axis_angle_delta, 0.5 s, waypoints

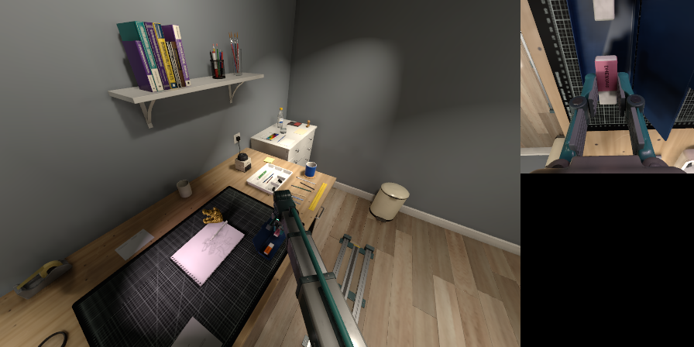R 539 456 65, 1 1 -100, 1 100 1, 21. Base. Camera 27 220 827, 67 46 -59, 57 -82 0

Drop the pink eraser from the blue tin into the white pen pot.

position: 1.4 6.8 10.7; rotation: 0.17 -0.34 0.93 11.2; gripper: 1.3
